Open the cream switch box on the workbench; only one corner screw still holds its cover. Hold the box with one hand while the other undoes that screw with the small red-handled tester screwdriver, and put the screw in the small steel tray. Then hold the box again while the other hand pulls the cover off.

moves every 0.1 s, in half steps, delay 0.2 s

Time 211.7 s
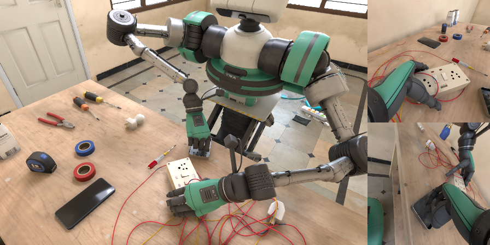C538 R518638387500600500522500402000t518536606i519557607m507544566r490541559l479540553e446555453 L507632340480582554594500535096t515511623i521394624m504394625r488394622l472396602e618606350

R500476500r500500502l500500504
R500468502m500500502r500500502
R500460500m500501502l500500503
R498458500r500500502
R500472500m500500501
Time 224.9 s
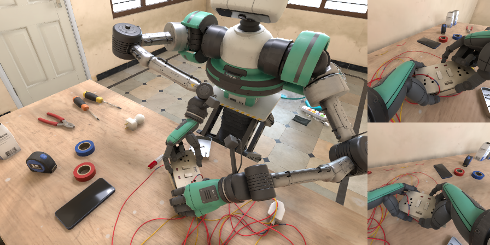C538 R502621352518582446404503473047t516505623i515589621m506545563r490542556l478541551e454561436 L507632340479582553594501535068t518496624i521413625m504412625r487412622l472410609e619606350

R497496507496500501500
R493496514496498501500
R490496520498496500500
R486494531498496500500e485490527
R483494540496496501500e477488539
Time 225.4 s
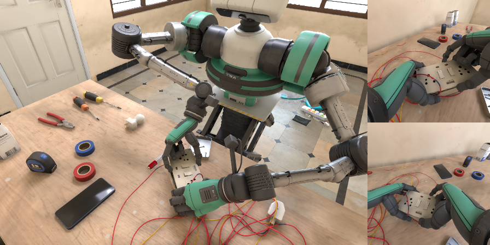C538 R502620354519582446404503471047t516505623i515589621m506545563r490542556l478542551e453561439 L507632340480582553594501534068t518496624i521413625m504412625r487412622l472410609e618606350

R481492549
R478490553
R474494556498502500500
R470494555498504500500e477496558 L502506500
R461496552498508498500e478496563
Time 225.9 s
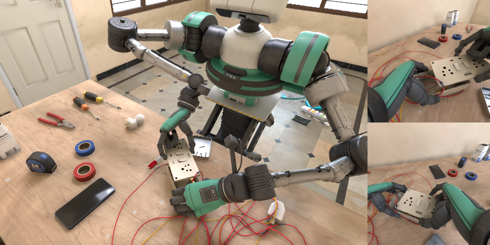C538 R497619365520581445405502469046t516505623i516589621m506545563r490542556l478542551e448559448 L507632340479582553594501535068t518496624i521413625m504412625r488412622l472410609e619606350

R450498547498512498500e477500570
R437498541498514500500e483506571
R427502535500516500500e486508572
R423506525500518500500e490508565
R422512517500520500500
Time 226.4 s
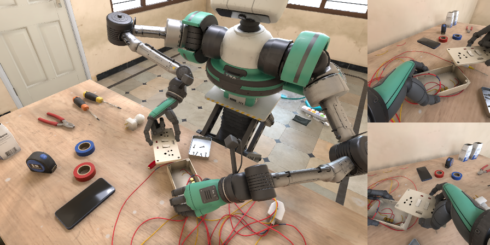C538 R484618377515580441403502478046t516505623i516589621m506545563r490542556l478542551e442559465 L507632340479582553594501535068t518496624i521413625m504412625r488412622l472410609e619606350

R423514511500520500500
R426524508500518500500
R433524503498516500500
R442528503500514500500
R455528501500512500500
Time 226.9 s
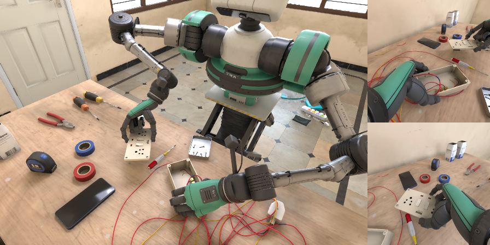C538 R462623382505579439400502495046t516505623i516589621m506545563r490542556l478542551e440563480 L507632340479582553594501535068t518496624i521413625m504412625r488412622l472410609e619606350

R469528500500508500500
R482526502e499522504
R490522502
R496516501
R500506498
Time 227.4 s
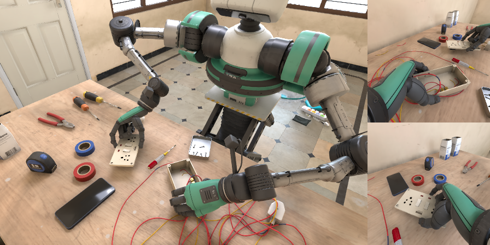C538 R454630382501579439400502501046t516505623i516589621m506545563r490542556l478542551e440567482 L507632340479582553594502535068t518496624i521413625m504412625r488412622l472410609e619606350

hold
hold
hold
Rt500514499i500486500 L500502502t500453491i499529496m500515498r500505500l501501500
R500498500t501500500i500500501 L502500502t498476501i499511502m500502501r500496501l501496498
